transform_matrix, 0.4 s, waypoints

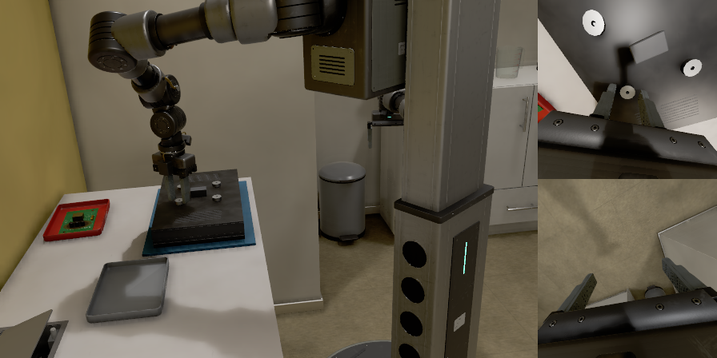R 425 -503 25, 0 0 -100, 74 68 0, 110. L 471 328 84, 0 0 -100, -95 -32 0, 38. Base. Camera -702 972 645, 72 -59 -37, -65 -76 -6
right matrix: -0.676 0.737 -0.001 0.425 0.737 0.676 0.000 -0.503 0.001 0.000 -1.000 0.025; gripper: 0.110
left matrix: 0.317 -0.948 -0.001 0.471 -0.948 -0.317 -0.001 0.328 0.001 0.001 -1.000 0.084; gripper: 0.038
base: 0.000 0.000 0.000

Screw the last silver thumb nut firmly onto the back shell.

left matrix: 0.318 -0.948 -0.001 0.471 -0.948 -0.318 -0.002 0.328 0.002 0.001 -1.000 0.155
